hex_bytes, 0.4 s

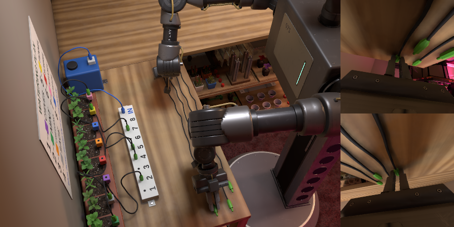R -46 1179 1130, -17 79 59, -96 0 -27, 11. L 138 1178 505, 18 79 -59, 96 0 28, 11. Camera 1196, -1 79 61, 100 1 0

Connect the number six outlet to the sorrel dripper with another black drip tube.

69191C48B7E291D8D7FEF68A67E49181492D70DFEF
